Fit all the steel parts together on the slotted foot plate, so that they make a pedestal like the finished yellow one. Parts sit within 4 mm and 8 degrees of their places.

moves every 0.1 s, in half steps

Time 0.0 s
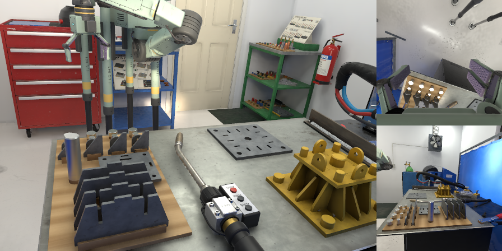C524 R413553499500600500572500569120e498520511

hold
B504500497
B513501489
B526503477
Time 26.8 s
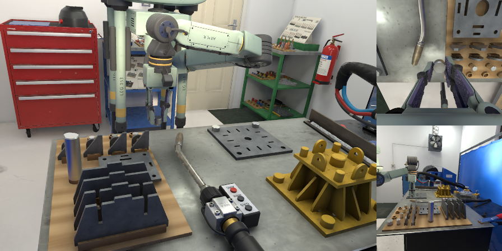C524 R484577440499600500407499464026e557532487

R614496493e531492602
R612496495e521490596
R614496495e517498586
R614496495e511496578
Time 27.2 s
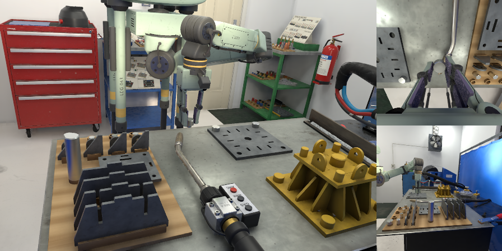C524 R507576439499600500407499464026e562531507

R616498493e505488572
R616500495
R612508495
R608522495
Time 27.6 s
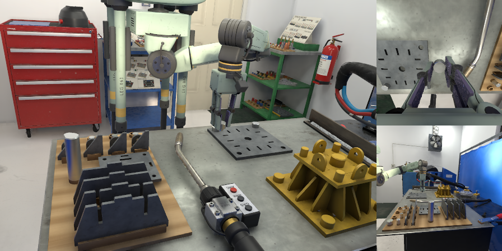C524 R531577438499600500407499464026e564532519

R594540495
R574554497
R544556497
R522554498
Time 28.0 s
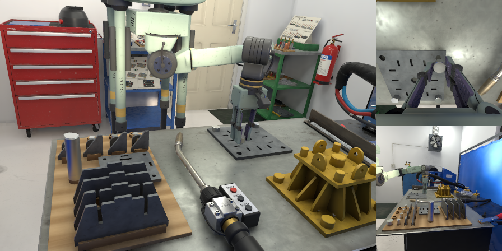C524 R544586438499600500407499464026e565539524

R506542498
R502528500
hold
R500504500
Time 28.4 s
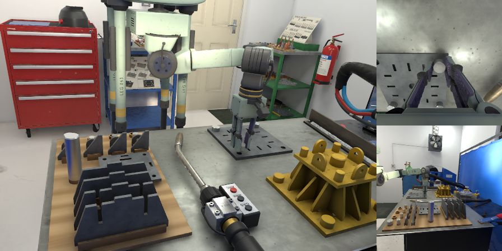C524 R545593437500600500407500464026e566542525

hold
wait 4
R500504500
R498508500
R498508500
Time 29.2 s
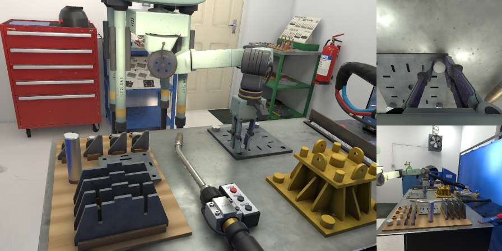C524 R545594437500600500407500464026e566543525

R500506500
R500508500
R500508500
R500508500
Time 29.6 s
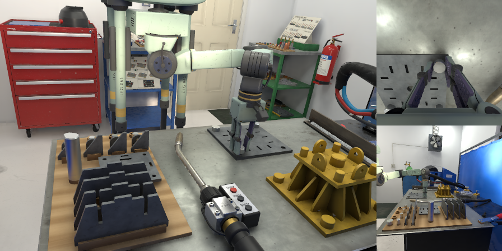C524 R545595437500600500407500464026e566543525

R500508500
R500508500
R500508500
hold
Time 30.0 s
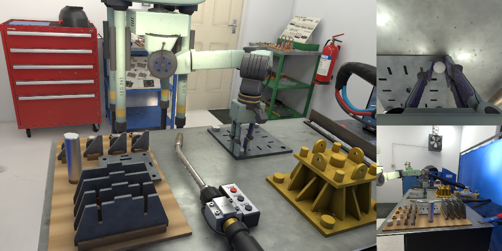C524 R545597437500600500407500464026e566544525

hold
R500502500500500500513
hold
hold
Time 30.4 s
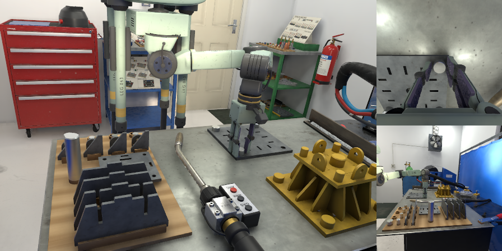C524 R545597437500600500407500464038e566544525

hold
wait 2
R500488500
R500474500
R498450500
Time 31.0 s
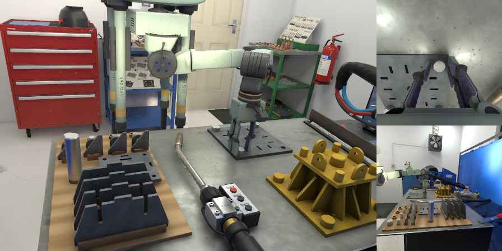C524 R545596437500600500407500464039e566543525

R492432500500500500504
R464426500
R434432501
R406450499
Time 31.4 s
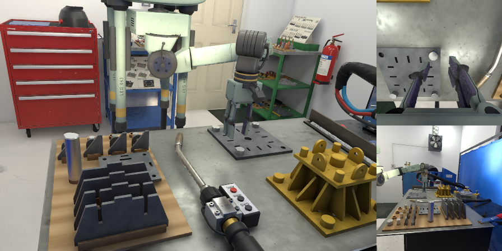C524 R540582438500600500407500464043e564535523

R392470499
R386488499e493480450
R384498499
R384502499
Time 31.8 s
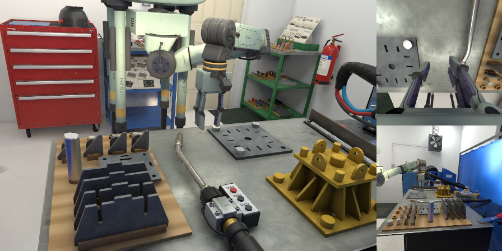C524 R515577437500600500407500464043e563529513

R384504499
R384504499
R384504499
R384502499e465476412
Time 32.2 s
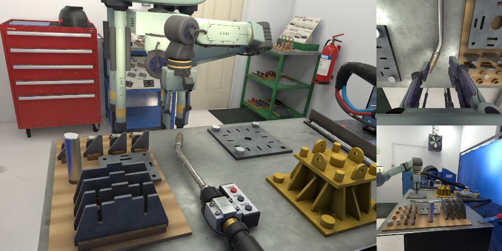C524 R492577437501600500407501464043e558522498

R382502500e463504394
R384504499e457506395
R384504499e443496397
R386502499e437504397
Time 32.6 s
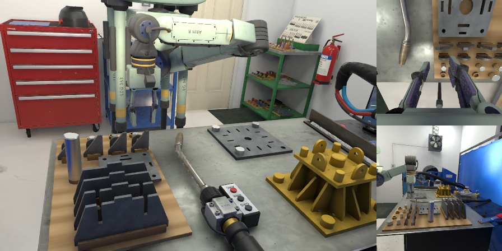C524 R468578437501600500407501464043e548521477

R384502499e429506399
R386504499e419500407
R388502499e413510409
R386506499e409514415
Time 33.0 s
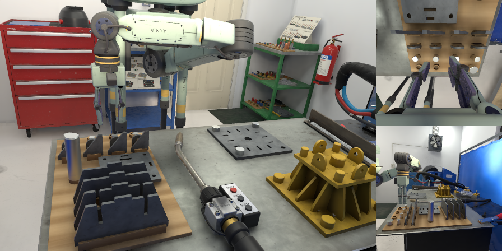C524 R444578437501600500407501464043e532522456

R388510497e403504429
R394516499
R408520499
R434530499
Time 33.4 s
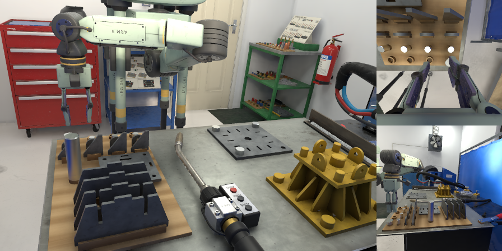C524 R422581437501600500407501464043e512522444

R456536501500500502500
R476534500
R494524498
R500512500
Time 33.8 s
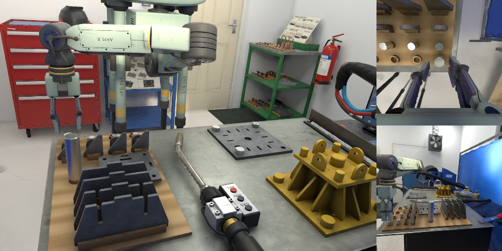C524 R416588437500600500407500464043e506524440

R502504500
hold
hold
hold
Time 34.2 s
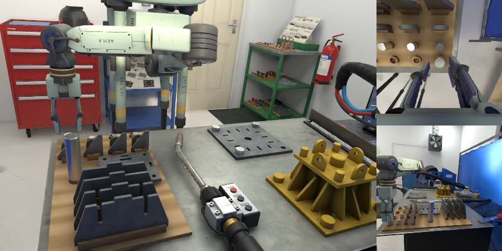C524 R416588437500600500407500464043e506524440

R500506500
R500512500
R500518500
R500522500
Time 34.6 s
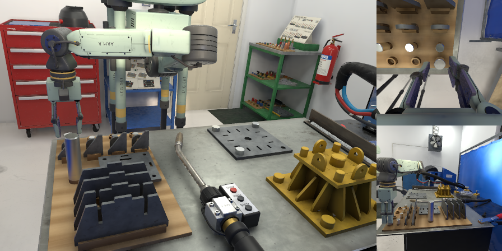C524 R416591437500600500407500464043e506525440

R500522500
R500516500500500500460
R500510500500500500460
R500506500500500500460
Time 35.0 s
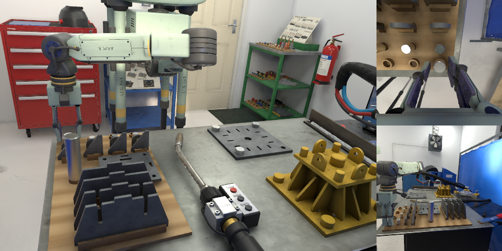C524 R416594437500600500407500464036e506526439

R500504500500500500460
hold
hold
R502488500
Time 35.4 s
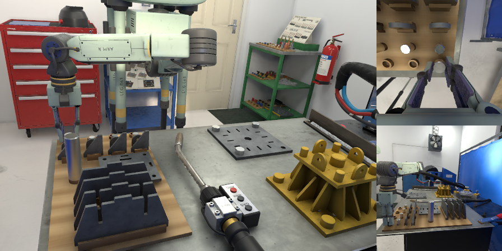C524 R416594437500600500407500464027e506527439

R502474500
R504450500
R514436502500502500500e512476514
R544434503500510500500e544486523
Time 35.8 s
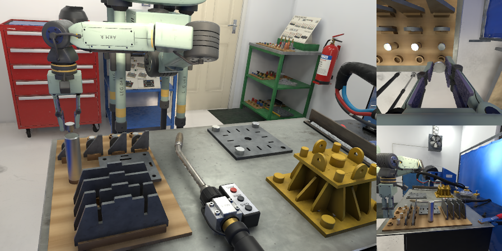C524 R418584437500600500406500465026e508523441

R578444507500518500500
R604462509500526500500
R614480511502530498500
R616494510502532498500
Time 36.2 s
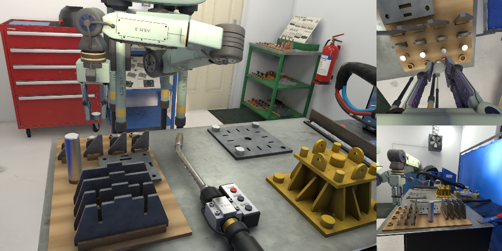C524 R440577439499600500401499484026e526524451

R618500510500532498500e599544567
R618502510500532498500e593544575
R620502510500534498500e591522597
R618500510502532498500e581512605
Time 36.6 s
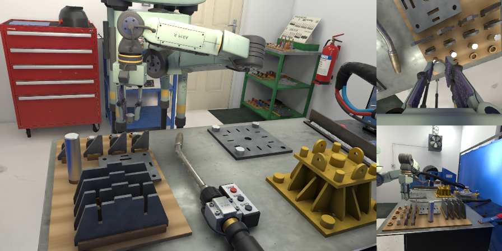C524 R464577441499600500400500507026e546532467

R620500512500532498500e574502619
R618502510500532498500e562496623
R618502510500532498500e550494625
R618500510502532498500e538492624
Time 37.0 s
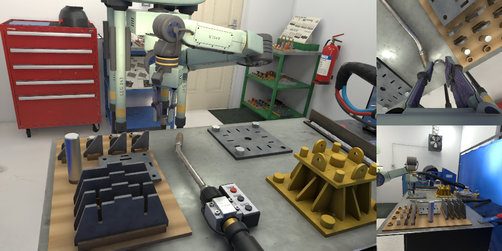C524 R488577444499600500404499529026e559532493

R616500510500532498500e527504614
R618500510500532498500e519500612
R618500510500532500500e509494608
R616500509500532498500e501490594
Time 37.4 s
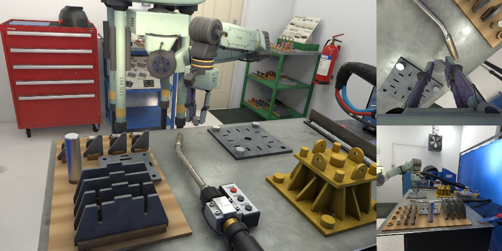C524 R513577446499600500413499550026e564532516

R614500509500532498500e497492582
R616500509500532498500e495494572
R616500510500532498500e495502560
R618502510500532498500e491494552
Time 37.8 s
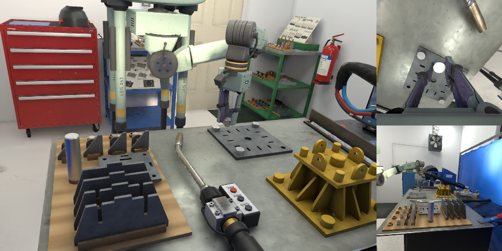C524 R537577448499600500427500569026e563532532

R616502509500532498500e493498540
R618500508500534498500e498512528
R616502510500534498500e496502522
R616508510500532498500e494492516
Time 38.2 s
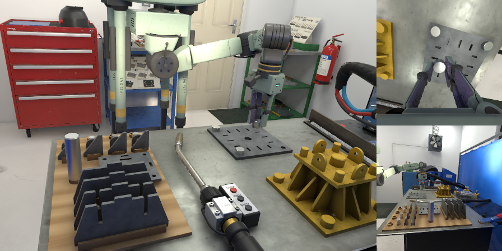C524 R561578451499600500445499584026e562532539

R612516509500530498500e498502508
R600530507500528498500
R586544505500526498500
R556552503500518498500
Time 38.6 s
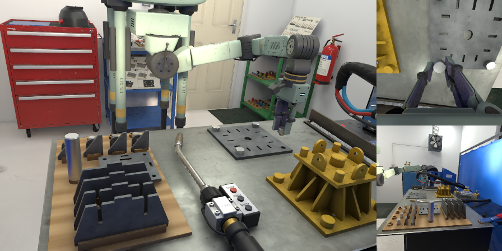C524 R581585452499600500462499592026e562535540

R530552500
R512544498
R504528498
R498514500
